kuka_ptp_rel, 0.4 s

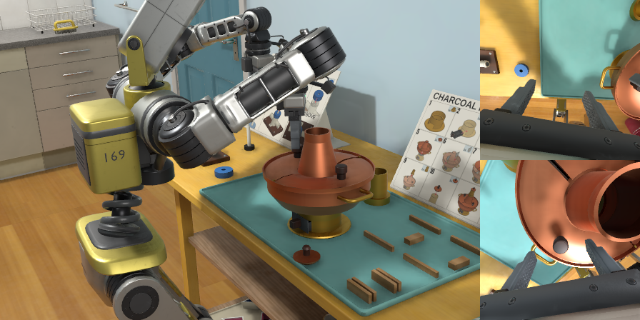R joints 121 17 -110 99 -62 77 106, 398 -24 209, 0 0 -100, -53 -85 0, 81. L joints 107 45 -83 106 -72 105 -121, 400 176 269, 0 0 -100, -10 -100 0, 79. Torso joints 377. Base. Camera -314 -1312 712, 37 86 -35, 91 -42 -6

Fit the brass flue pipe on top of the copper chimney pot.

R: PTP_REL {A1 -2.60, A2 -4.20, A3 0.05, A4 -13.46, A5 -1.68, A6 3.89, A7 -10.75}
L: PTP_REL {A1 0.02, A2 -0.09, A3 -0.01, A4 -0.04, A5 0.01, A6 0.02, A7 0.04}
